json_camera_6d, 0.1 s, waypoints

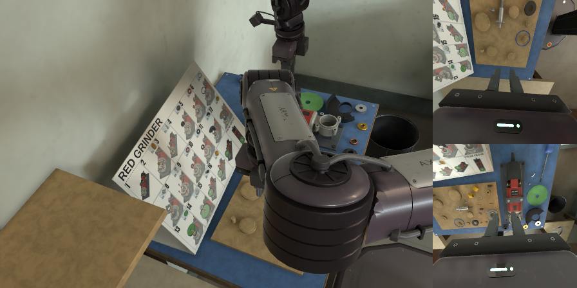R 188 -182 1003, 12 65 75, 43 -72 55, 26. L 108 103 817, 12 65 75, 89 26 -37, 20. Base. Camera 898, -12 -65 -75
{"right": {"position": [0.188, -0.182, 1.003], "rotation": [-0.895, -0.255, 0.366, 0.429, -0.716, 0.550], "gripper": 0.026}, "left": {"position": [0.108, 0.103, 0.817], "rotation": [0.433, -0.711, 0.554, 0.894, 0.258, -0.366], "gripper": 0.020}, "base": [0.000, 0.000, 0.000]}

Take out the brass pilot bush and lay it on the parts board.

{"right": {"position": [0.188, -0.183, 1.003], "rotation": [-0.894, -0.261, 0.364, 0.433, -0.714, 0.550], "gripper": 0.063}, "left": {"position": [0.108, 0.103, 0.817], "rotation": [0.434, -0.705, 0.561, 0.893, 0.257, -0.369], "gripper": 0.060}, "base": [0.000, 0.000, 0.000]}
